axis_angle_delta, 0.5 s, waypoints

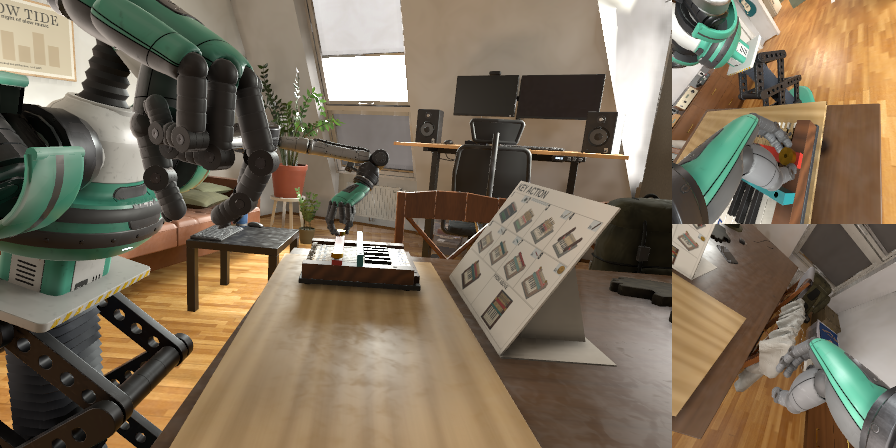R 420 -384 303, 1 0 -100, 100 -1 1, 22, tips 15 28 124, 24 65 125, 6 65 125, -10 40 66, -22 39 59. L 409 535 92, -1 0 -100, 71 71 0, 24, tips 15 -27 124, 24 -66 125, 6 -66 125, -10 -42 56, -22 -42 51. Base. Camera 545 -659 352, -12 97 -20, 99 14 5

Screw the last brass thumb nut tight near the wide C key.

right position: 0.0 0.0 0.0; thumb: 0.0 0.0 0.0; index: 0.0 0.0 0.0; ring: 0.0 0.0 0.0; little: 0.0 0.0 0.0
left position: -0.1 0.1 0.1; rotation: 0.01 0.00 1.00 54.5; gripper: 2.9; thumb: 0.0 0.2 0.0; index: 0.0 -0.2 0.0; middle: 0.0 -0.3 0.0; ring: 0.0 0.0 0.3; little: 0.1 0.2 0.3
